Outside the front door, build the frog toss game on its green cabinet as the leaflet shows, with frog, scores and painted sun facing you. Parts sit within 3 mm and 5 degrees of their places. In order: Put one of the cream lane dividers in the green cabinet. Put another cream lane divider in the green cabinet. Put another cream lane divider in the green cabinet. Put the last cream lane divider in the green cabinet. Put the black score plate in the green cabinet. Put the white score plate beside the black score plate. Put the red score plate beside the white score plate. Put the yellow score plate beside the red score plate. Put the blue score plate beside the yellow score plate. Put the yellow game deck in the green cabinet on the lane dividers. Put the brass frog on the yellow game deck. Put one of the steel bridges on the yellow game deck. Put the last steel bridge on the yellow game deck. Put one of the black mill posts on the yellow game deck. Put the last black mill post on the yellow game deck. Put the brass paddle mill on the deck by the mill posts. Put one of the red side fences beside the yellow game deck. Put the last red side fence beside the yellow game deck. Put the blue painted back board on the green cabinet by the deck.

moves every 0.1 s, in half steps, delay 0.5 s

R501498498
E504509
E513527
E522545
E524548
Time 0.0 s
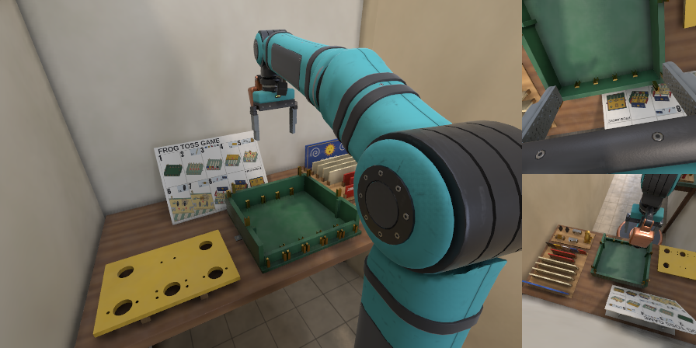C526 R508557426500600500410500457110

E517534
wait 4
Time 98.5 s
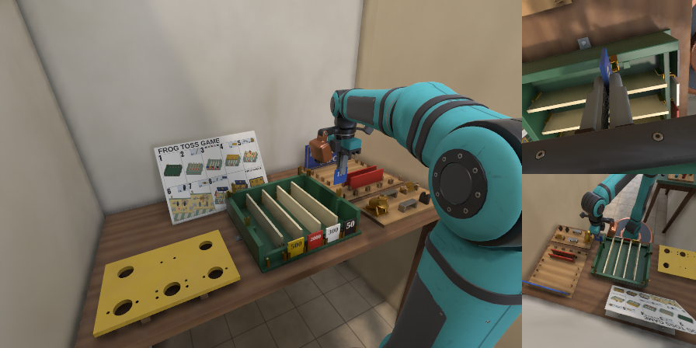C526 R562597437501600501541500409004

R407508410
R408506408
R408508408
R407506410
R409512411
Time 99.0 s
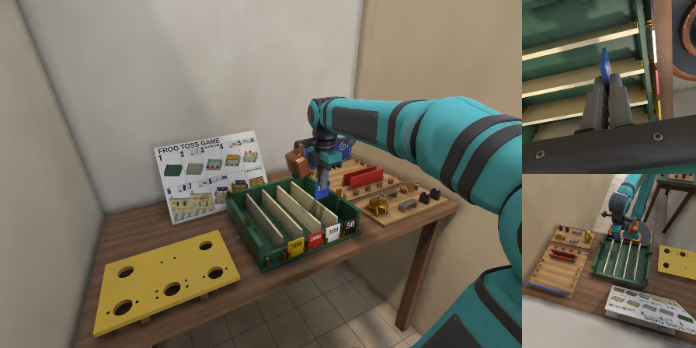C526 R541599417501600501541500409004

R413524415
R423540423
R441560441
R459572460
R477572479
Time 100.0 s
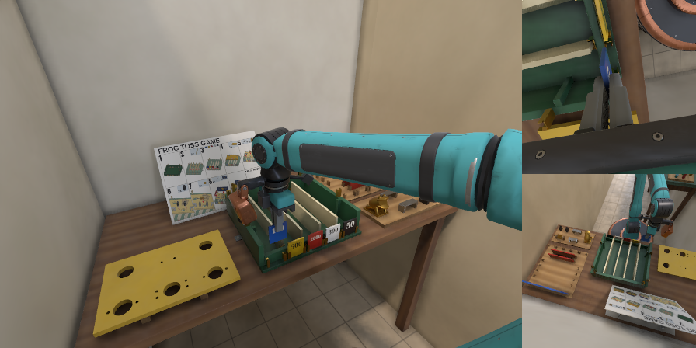C526 R505611381501600501541501409004

hold
hold
hold
R503500499
hold
hold
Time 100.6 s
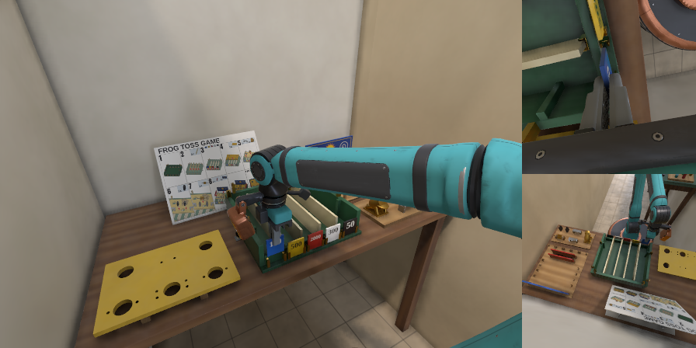C526 R503619380500600501541500409004

hold
R501504498
R501512498499500502500
R501518498
R499520497
R499528497
R501536498
R501532498
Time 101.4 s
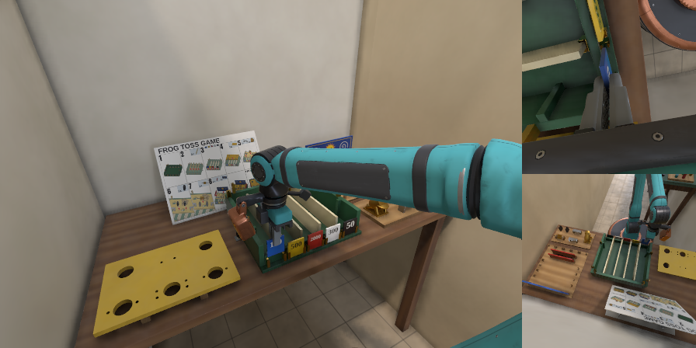C526 R504620380500600500541500409004

R501520498500500500520
hold
hold
hold
hold
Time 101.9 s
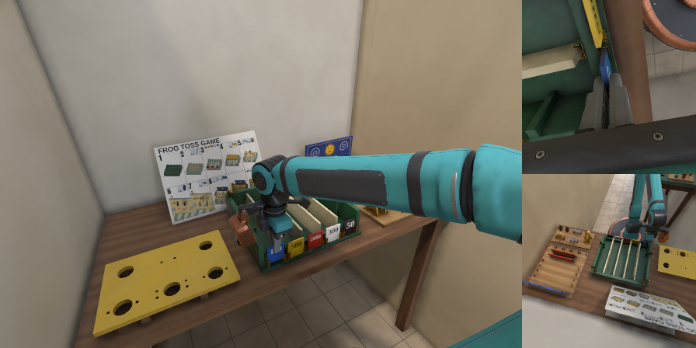C526 R503627380500600500541500409004

hold
R500476500
R499452497
R490426493
R474416484500500500514
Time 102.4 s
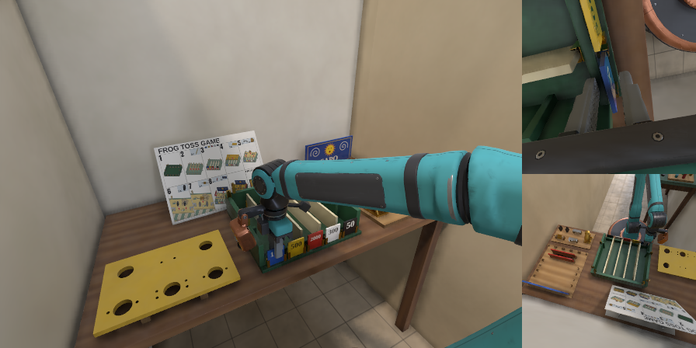C526 R503629380500600500541500409024

R445434471
R419462457
R399494448
R392514442
R390524442
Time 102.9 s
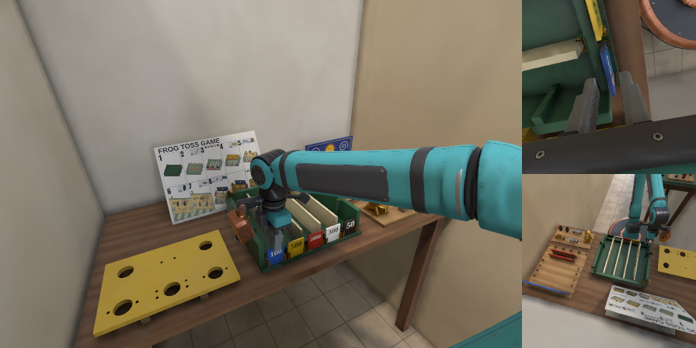C526 R502620380500600500541500409024

R388528441
R388528441
R388528441
R388528441
R390528442
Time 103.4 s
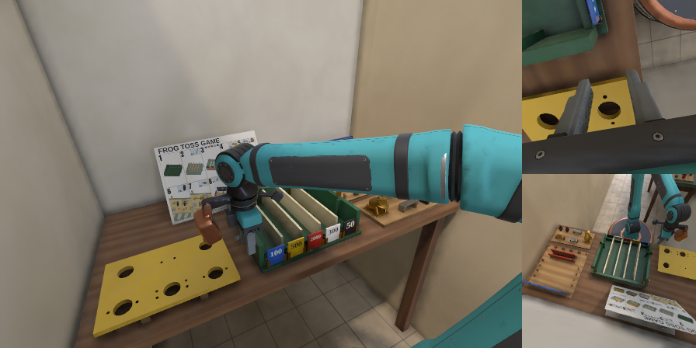C526 R483615370500600500541500409038

R395526446
R407524449
R428520461
R451512473
R475506487
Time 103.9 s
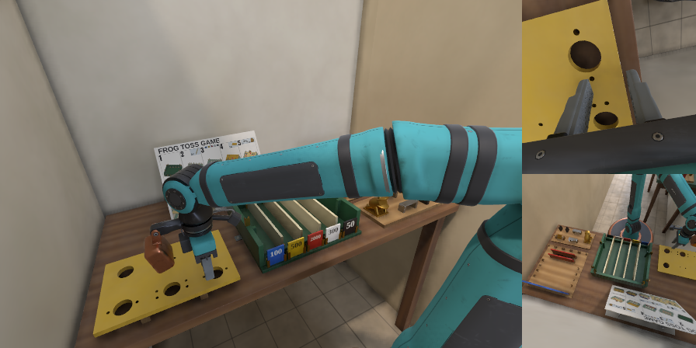C526 R458621357500600500541500409038

hold
hold
R503498499500500500500
hold
R503500499
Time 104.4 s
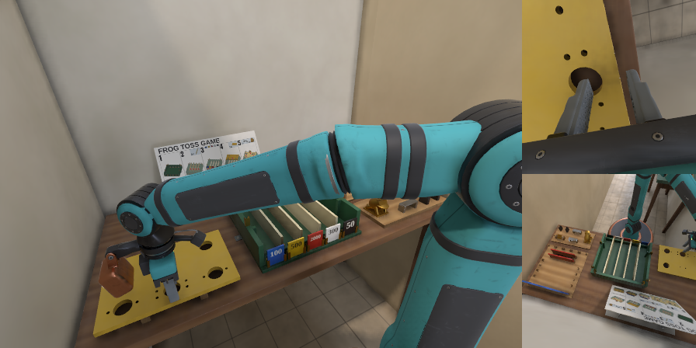C526 R440626348500600500541500409038

R503510499
R503524499
R503536499
R503540499
R503538499
R503532499
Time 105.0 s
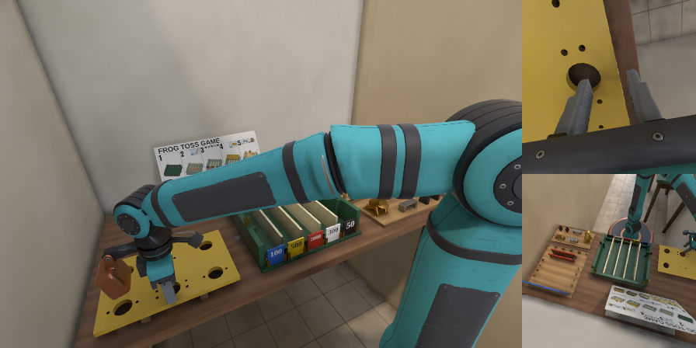C526 R440626348500600500541500409038

R503520499
hold
hold
R503496499502500501462
hold
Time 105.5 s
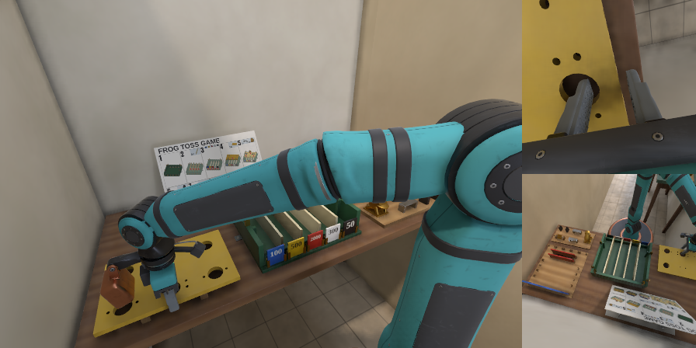C526 R440634348500600500541500409038

hold
R503498499500500500500
hold
hold
hold
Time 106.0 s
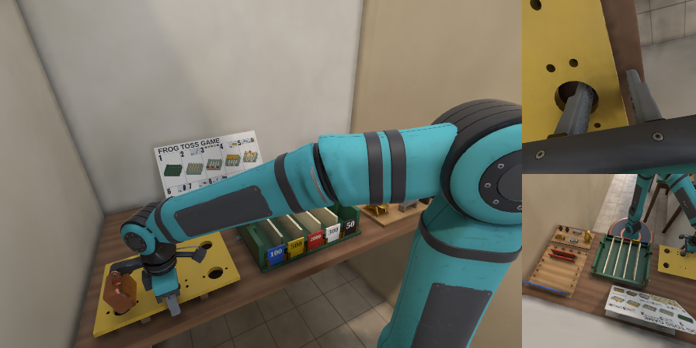C526 R440637348500600500541500409035

hold
R504498500
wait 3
R502474501
R502450501
R505422504
R512408508
R520404514
R530408522
R543418535
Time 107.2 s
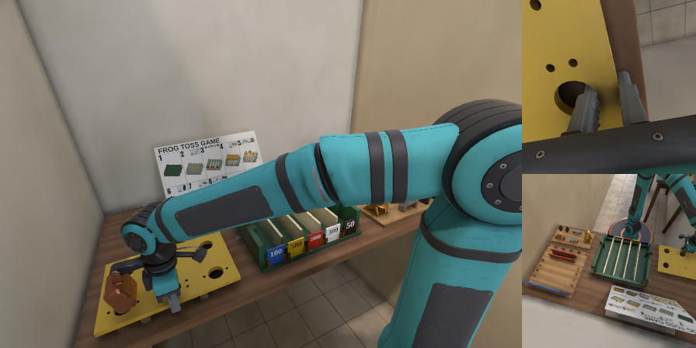C526 R440636348501600500541500409021

R557426548
R577442563
R592458574504500502500
R599478582
R603490584
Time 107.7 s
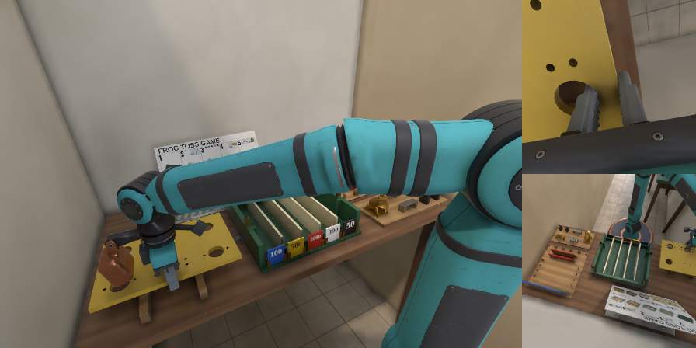C526 R443618350501600499541499409021

R604500585504500502500
R604502585
R604504585505500502500
R603504587
R603502587
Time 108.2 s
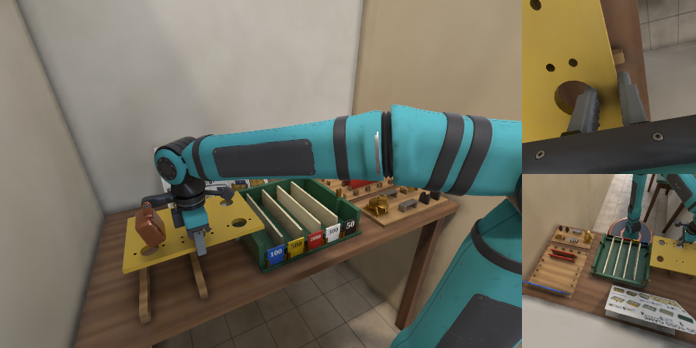C526 R460607364500600499541499409021

R603502587
R604504585
R604504585
R602504584
R601504583504500500500
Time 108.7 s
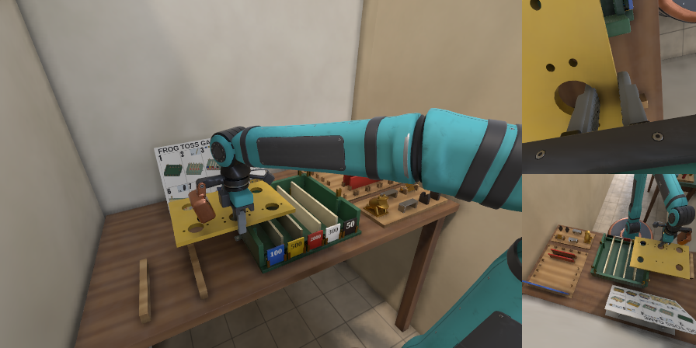C526 R482608383498600499541499409021

R596504579
R587502570
R564500553504500500500
R542500534
R521498516
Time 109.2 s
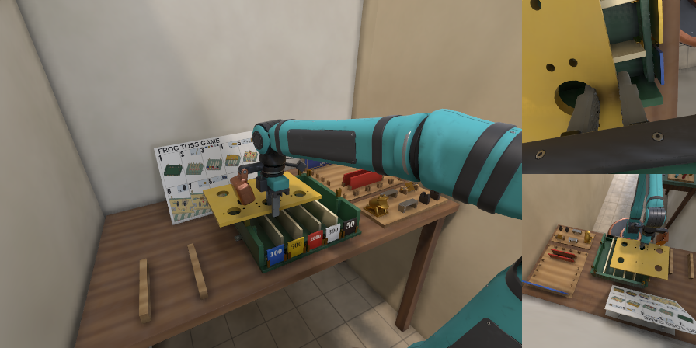C526 R505609402498600499541500409021

hold
R502496501504500502500
hold
hold
R500496500504500502500
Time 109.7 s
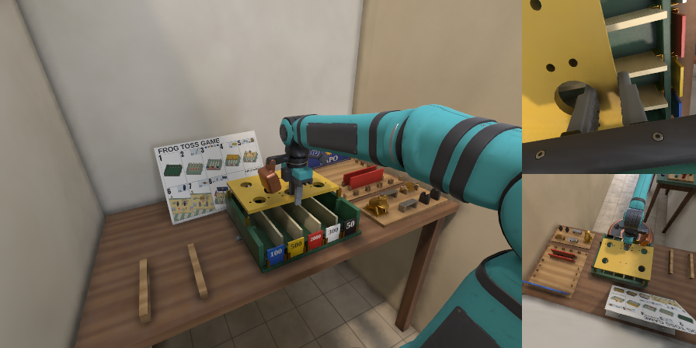C526 R522610416498600499541500409021

hold
R498502499505500502500
R496512500505500504500
R496520500502500505500
R496520498
R500512500503502503500
R504504500
R506502501504502500500
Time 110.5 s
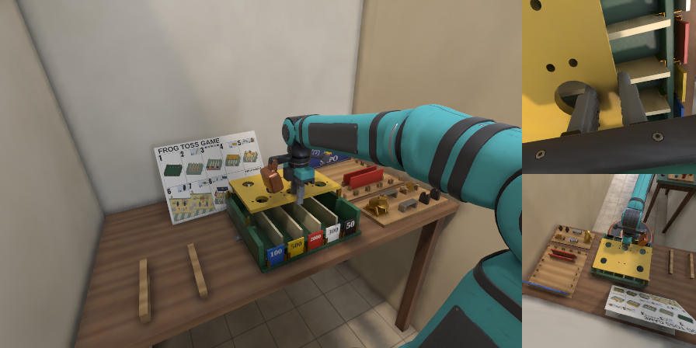C526 R523610417498600500541501409021

R504508502503500497500
R502512501503500493500
R500512500500500491500
R501510498500500491500
R500508500499500493500
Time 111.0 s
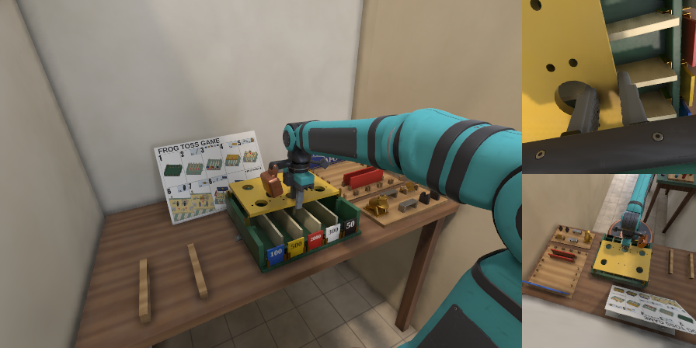C526 R523615418495600501541502409021

R500506500500500496500
R500502500
R500502500499498502500
R501504498
R500508500498500504500
